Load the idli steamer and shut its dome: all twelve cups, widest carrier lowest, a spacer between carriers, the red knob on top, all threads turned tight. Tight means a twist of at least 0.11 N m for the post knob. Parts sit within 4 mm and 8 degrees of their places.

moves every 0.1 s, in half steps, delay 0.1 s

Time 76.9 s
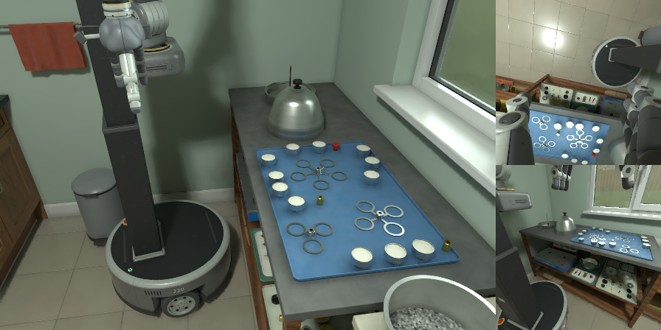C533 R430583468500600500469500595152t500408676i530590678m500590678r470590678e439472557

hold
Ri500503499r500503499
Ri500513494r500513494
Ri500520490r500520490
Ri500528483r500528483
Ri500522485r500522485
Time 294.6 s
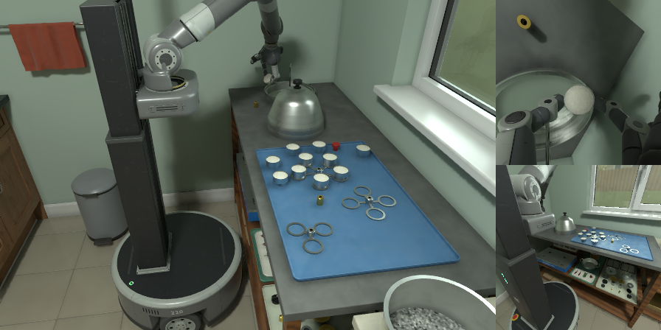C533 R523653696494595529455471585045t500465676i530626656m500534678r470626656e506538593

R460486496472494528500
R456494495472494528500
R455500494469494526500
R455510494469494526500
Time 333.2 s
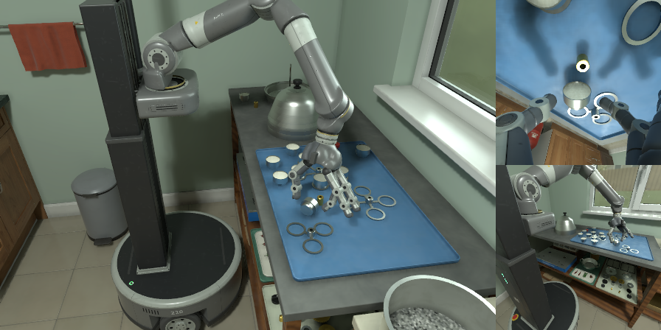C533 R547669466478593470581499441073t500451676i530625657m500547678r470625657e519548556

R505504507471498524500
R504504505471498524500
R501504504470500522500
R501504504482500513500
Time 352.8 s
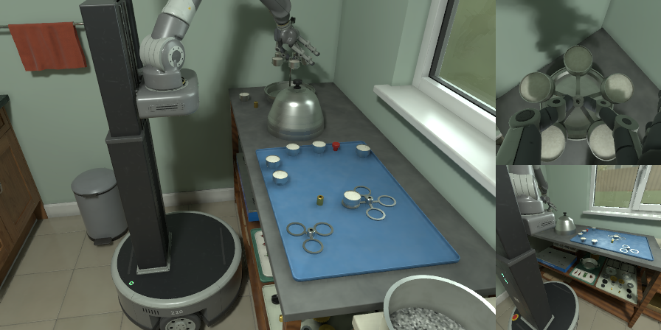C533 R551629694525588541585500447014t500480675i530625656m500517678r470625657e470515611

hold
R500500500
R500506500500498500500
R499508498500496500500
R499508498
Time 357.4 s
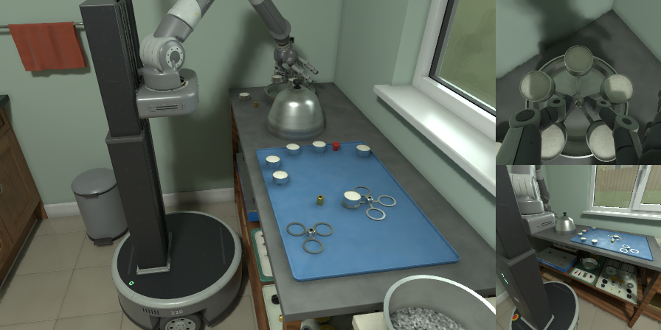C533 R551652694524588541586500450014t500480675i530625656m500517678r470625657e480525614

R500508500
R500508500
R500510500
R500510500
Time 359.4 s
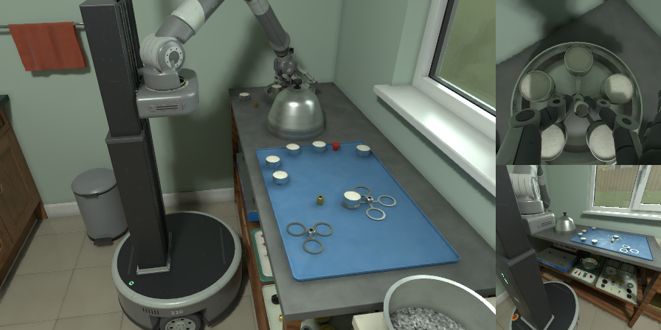C533 R551664694524588541586500450014t500480675i530625656m500517678r470625657e486532616

hold
R500500500t500515494i500501499m500475489r500501500
Rt500505499i500501500m500492498
R500498500t500499500m500501500r500499500
R500492500t500498500i500499501m500502500
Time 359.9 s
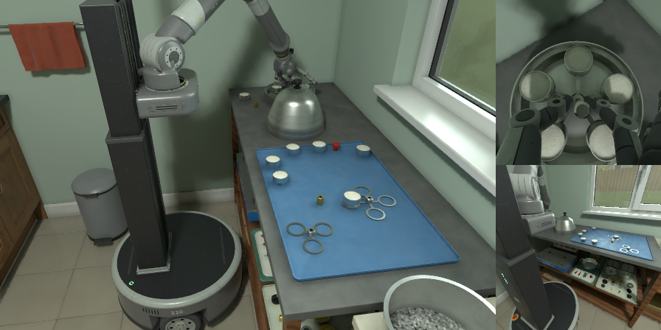C533 R551664693524588541586500450016t500479676i530626656m500518678r470625657e486532616

R500484500t500497499i500499501m500503499r500502498
R499476498t500496499m500504499
R495460491t500490500m500511500r500505496
R487446482
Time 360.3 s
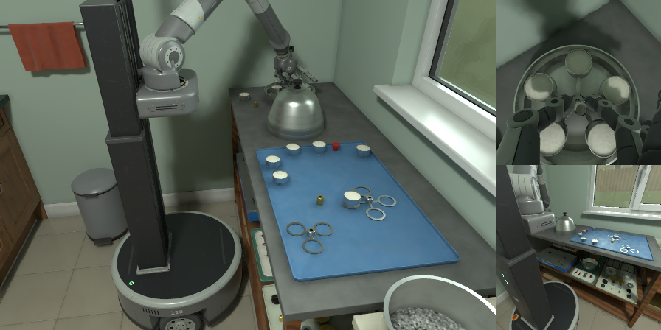C533 R550658693524588542586500450027t500474675i530625657m500524678r470623658e483528615

R471454457
R452476435
R438498427497500503500
R429510435491500505500t500499500
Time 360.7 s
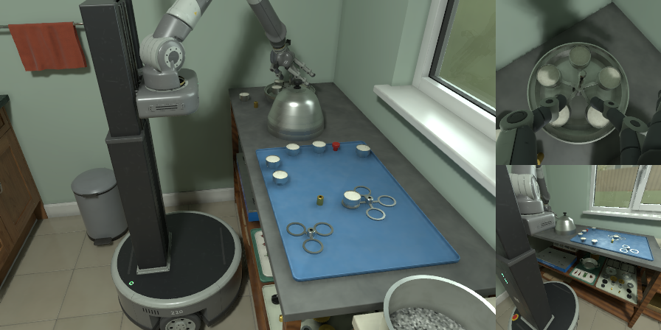C533 R541652681524588541586500449040t500468676i530625657m500531678r470625656e479517605

R420518451485498510500r500499500
R414520464479498512500
R408518473475500514500
R409514479473500514500
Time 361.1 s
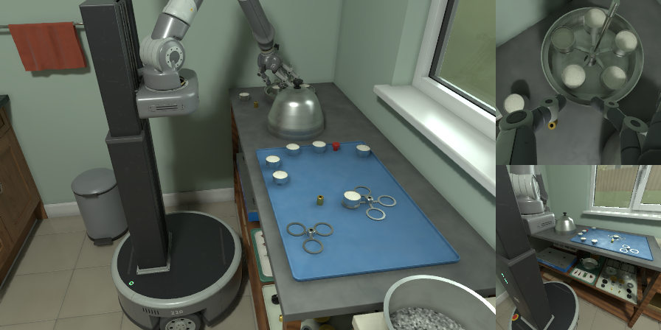C533 R525655672518593531587500450041t500467676i530625657m500531678r470624657e467513610

R420518481477500513500r500501500
R438524478483500511500r500500501
R464526484488500507500r500500501
R485522493493500503500
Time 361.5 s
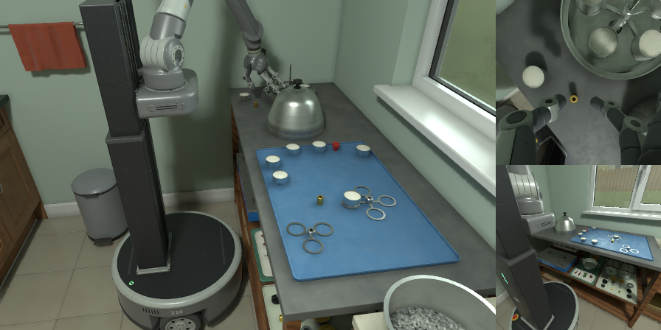C533 R509660667510598517586500450041t500467676i530625657m500531678r470625656e458513616

R496514500
Rr500501499
hold
hold
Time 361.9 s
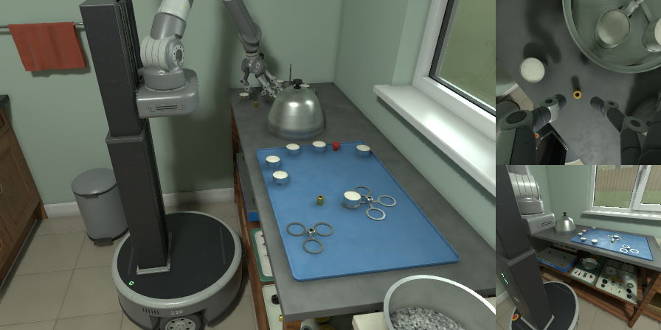C533 R508662667509598515586500450041t500467676i530625657m500531678r470623658e458515617

R500522500t500504500m500496500
R499544498t500505500m500495500
R499550498m500495500
R502540499t500505500m500495500
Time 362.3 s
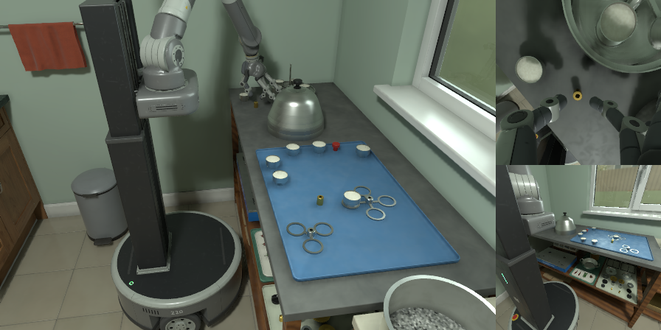C533 R508670667509598515586500450033t500471676i530625657m500527678r470623658e461519620

R500530500t500504500m500495500
R500522500t500504500m500495500
R500512500t500504500m500495500
Rt500504500m500495500
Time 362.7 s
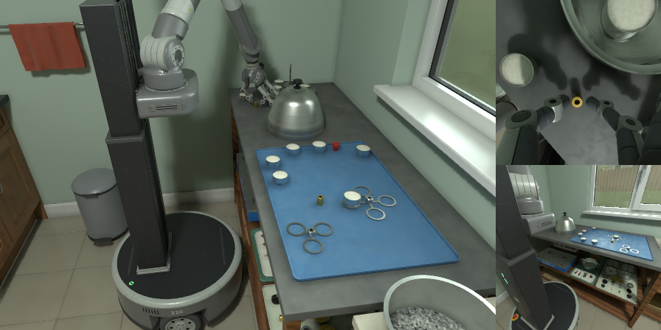C533 R508675667509598515587500450024t500475676i530625657m500522678r470623658e464522622

Rt500504500m500495500
Rt500504500m500495500
Rt500501500m500495500
Rt500502499i500499501m500495498r500501499
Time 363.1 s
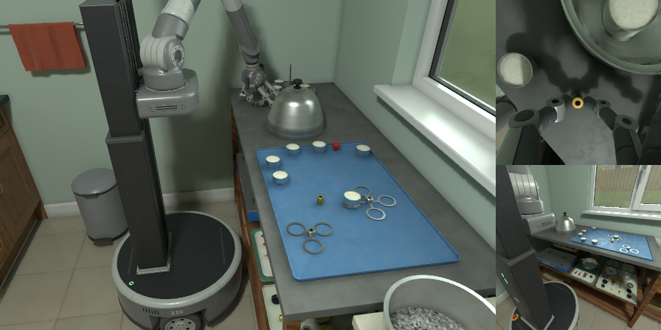C533 R508675667509598515587500450016t500478676i530625657m500517679r470623658e464522622

Rt500506497i500494505m500489495r500498502
Rt500511496i500493506m500484493r500494505
R500496500t500511496i500493506m500484493r500491507
R500480500t500511496i500492506r500491507
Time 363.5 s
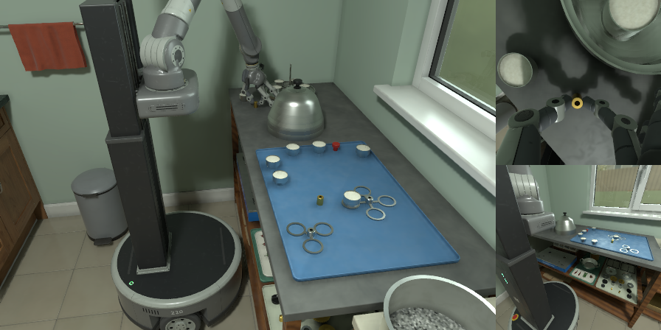C533 R508675667509598515586500450013t500479675i530619661m500515678r470618663e464522622

R500458500i500492506m500484493r500494504
R505434502i500492506r500497502
R514416510i500492505
R529410519i500492505
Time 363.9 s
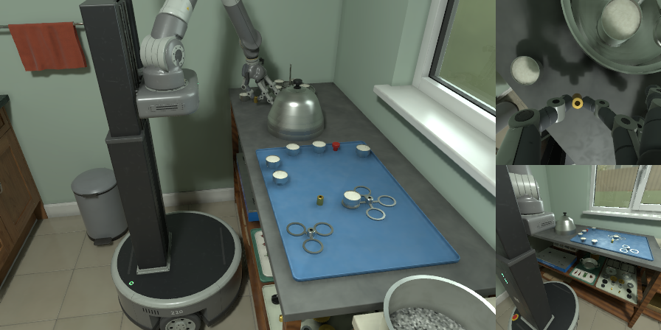C533 R509664667509598515586500450013t500479675i530611668m500515678r470606672e458515617

R543412529
R549414533i500494504r500502498
R551416534
R554418535
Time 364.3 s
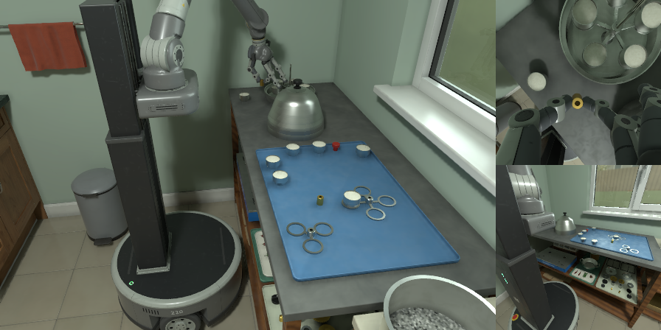C533 R518644673509598515586500450013t500479675i530603673m500515678r470604673e455511614

R558420536i500500499
R563426538
R569436542i500501499
R575452546i500496502
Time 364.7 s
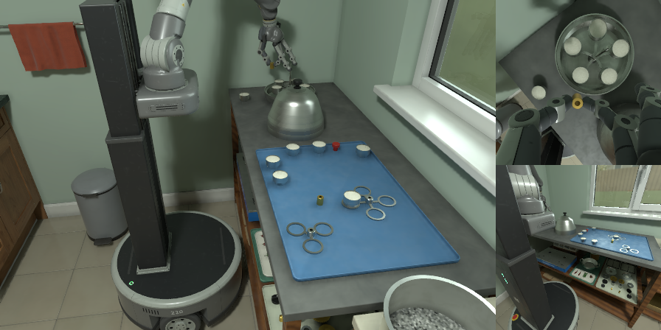C533 R532627682509598515586500450013t500479675i530601674m500515678r470602674e460514616

R580470549
R572496543
R558516534
R536524523
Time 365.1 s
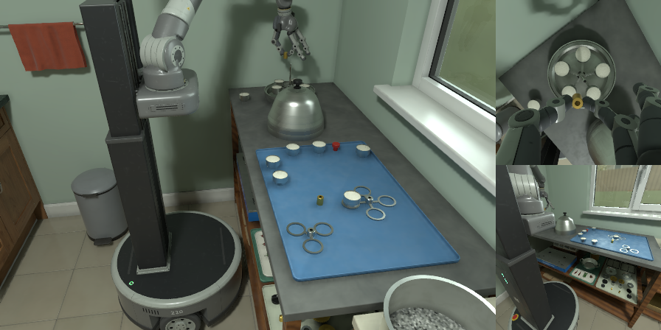C533 R548623692508599514586500450013t500479675i530597676m500515678r470602674e470526622

R519520512i500498500
R506510504
hold
R499500498
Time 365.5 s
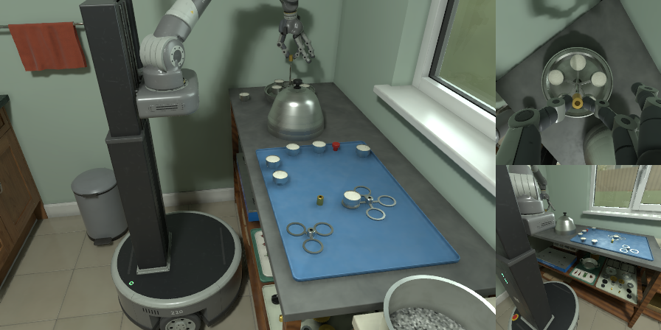C533 R552626694509599515587500450013t500479675i530595676m500515678r470602674e472529624

hold
R500500500
R501504502
R501510502
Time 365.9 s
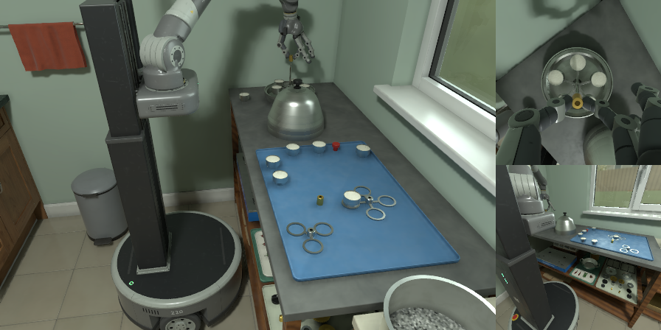C533 R552627694509598515587500450013t500479675i530595676m500515678r470602674e472529624

R500514500
R499514498
R499516498
R500522500
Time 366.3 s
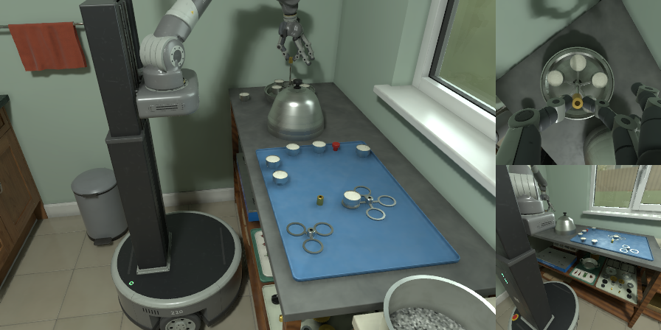C533 R551630694509598515587500450013t500479675i530595676m500515678r470602674e473530625

R500540500
R500558500
R500566500
R500566500
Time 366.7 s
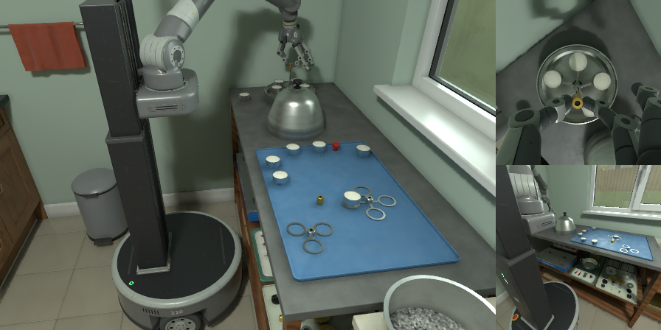C533 R552642694509598515587500450013t500479675i530595676m500515678r470602674e475535627

R500564500
R499562498
R499546498e503522514
R498526501
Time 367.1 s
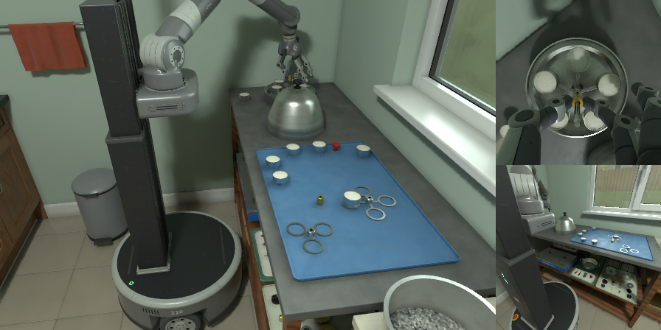C533 R552654694509599515586500450013t500479675i530595676m500515678r470602674e477541630

R498512501
R500506500
R500502500
R500500500
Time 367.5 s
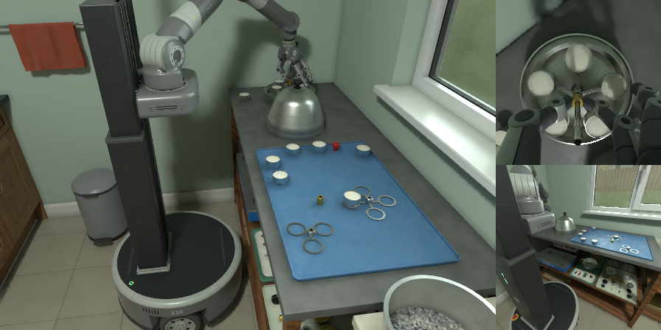C533 R552657695509598515587500450013t500479675i530595676m500515678r470602674e477542630

hold
hold
R500500500t500506498m500492497r500503498
Rt500501500m500499500r500501500
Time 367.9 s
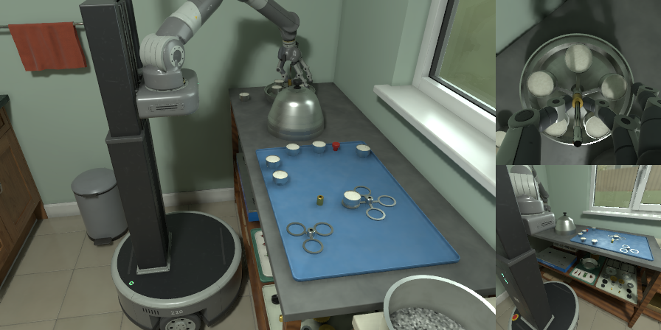C533 R552657695509598515587500450013t500479675i530595676m500516678r470602674e477542630

R500498500t500498500m500501500
R500494500t500497500m500502500
R499486498t500496500m500503500
R499474498t500491500i500508496m500510500r500507496
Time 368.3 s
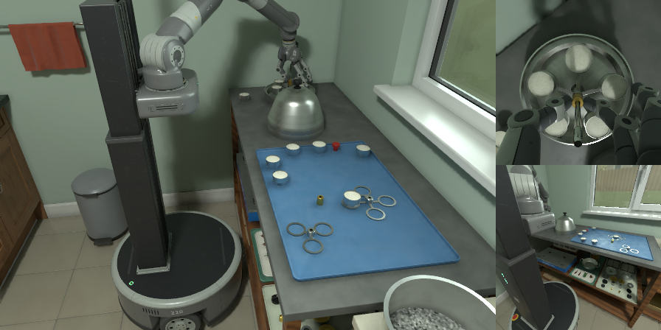C533 R551656695509598515587500450019t500476675i530595676m500518678r470602674e477541630

R500448500t500484500i500516491m500517500r500513491
R500424500t500477501i500522487m500524500r500511492
R500402500t500480500i500518488m500521500r500510492
R496398495t500487500i500514490r500511491
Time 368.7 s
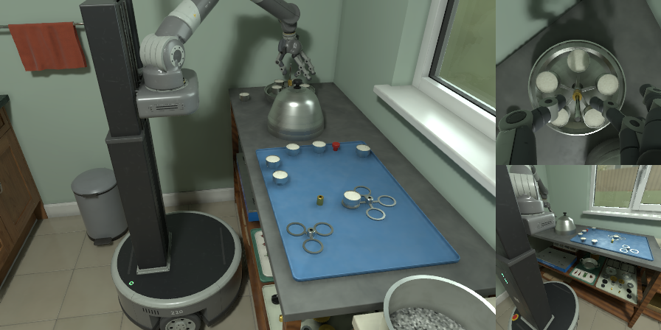C533 R551643695509598515586500450055t500459676i530613666m500538678r470613667e474534627

R485412471r500510492
R469436447i500505496r500507494
R458456424
R455472408
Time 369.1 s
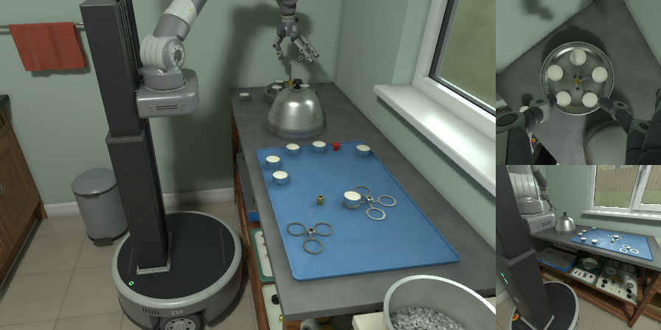C533 R546625684510598516587500450073t500451676i530624658m500547678r470624658e466519618

R454482402r500501499
R456486401
R459488398
R461490397
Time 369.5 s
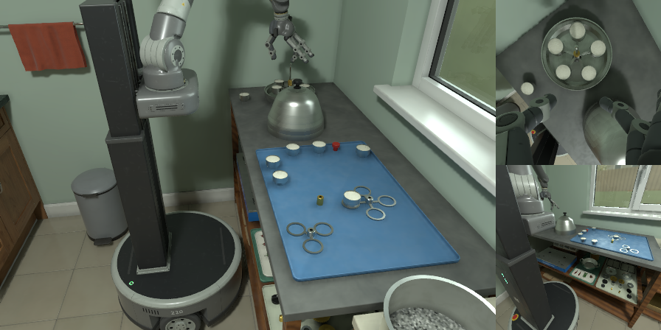C533 R536621662510598516587500450073t500451676i530624657m500547678r470624657e458505603

R465494396
R469496394
R472500393
R477504393
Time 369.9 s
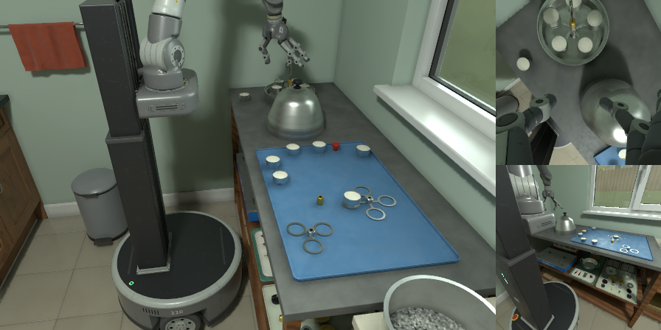C533 R530620642510598516587500450073t500451676i530624657m500547678r470624657e452496588

R481508394
R485510392
R489514391
R491518392
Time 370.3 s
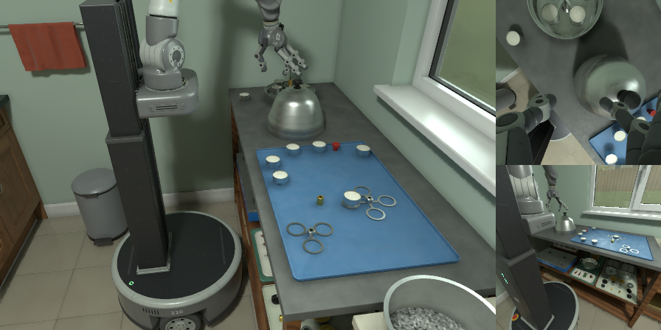C533 R526622618509598516587500450073t500451676i530624657m500547678r470624657e448492575

R495524395
R497526394
R499530396
R499534396498502501500
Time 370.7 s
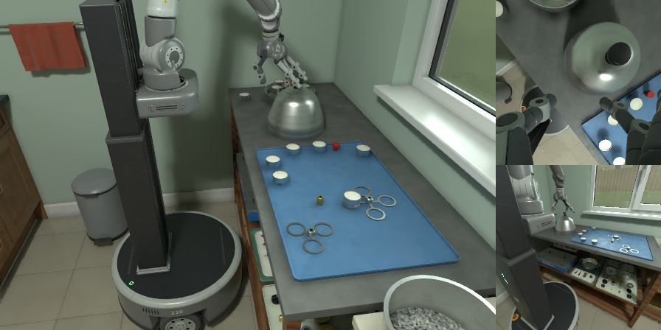C533 R525628592509598516587500450073t500451676i530624657m500547678r470624657e449491569

R502536397498504501500
R500538397498506501500e533508503
R501540399498506501500
R497544401498506501500
